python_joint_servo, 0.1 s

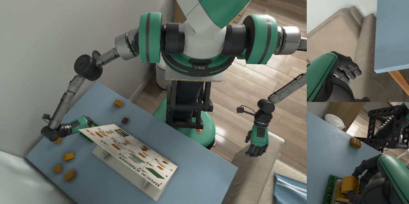R joints 28 66 -29 55 90 -114 -155, 283 -545 791, -11 7 -99, -70 70 12, 15, tips 18 31 124, 25 71 126, 5 50 116, -10 43 56, -22 42 51. L joints 47 92 -89 138 -6 -42 91, 350 271 814, 17 -3 -99, -98 9 -17, 46, tips 15 -17 124, 21 -77 125, 4 -78 125, -12 -78 122, -27 -80 109. Torso joints 265. Base. Camera 630 -123 1782, -46 -7 -89, -7 100 -4
right.servo_j([0.481, 1.149, -0.512, 0.965, 1.578, -1.998, -2.711])
right.gripper.move(0.015)
right.move_thumb(0.018, 0.031, 0.124)
right.move_index(0.025, 0.071, 0.126)
right.move_middle(0.005, 0.050, 0.116)
right.move_ring(-0.010, 0.043, 0.056)
right.move_little(-0.022, 0.042, 0.051)
left.servo_j([0.817, 1.612, -1.545, 2.416, -0.103, -0.731, 1.593])
left.gripper.move(0.046)
left.move_thumb(0.015, -0.017, 0.124)
left.move_index(0.021, -0.077, 0.125)
left.move_middle(0.004, -0.078, 0.125)
left.move_ring(-0.012, -0.078, 0.122)
left.move_little(-0.027, -0.080, 0.109)
torso.move(0.265)
base.move(0.000, 0.000, 0.000)

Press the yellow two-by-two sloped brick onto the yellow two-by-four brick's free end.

right.servo_j([0.453, 1.169, -0.499, 1.003, 1.600, -1.989, -2.691])
right.gripper.move(0.000)
right.move_thumb(0.019, 0.057, 0.113)
right.move_index(0.022, 0.050, 0.120)
right.move_middle(0.005, 0.050, 0.120)
right.move_little(-0.021, 0.042, 0.051)
left.servo_j([0.820, 1.612, -1.542, 2.419, -0.096, -0.735, 1.587])
left.move_thumb(0.015, -0.016, 0.124)
left.move_index(0.021, -0.078, 0.125)
